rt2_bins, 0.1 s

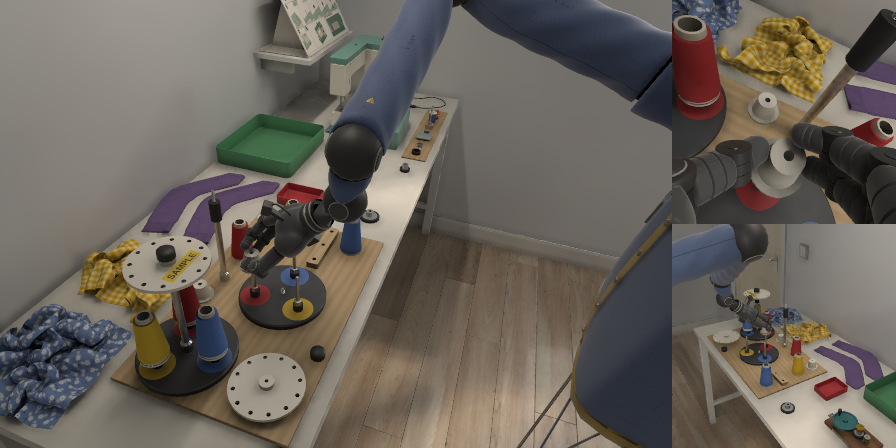R 773 172 892, 71 19 -68, 47 -84 25, 20, tips 0 -23 176, 15 15 175, -15 25 178. Base. Camera 223 684 1503, 45 -67 -58, -81 -58 4

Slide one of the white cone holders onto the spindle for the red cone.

0 128 128 125 128 128 128 246 128 128 128 128 128 128 128 128 128 128 128 128
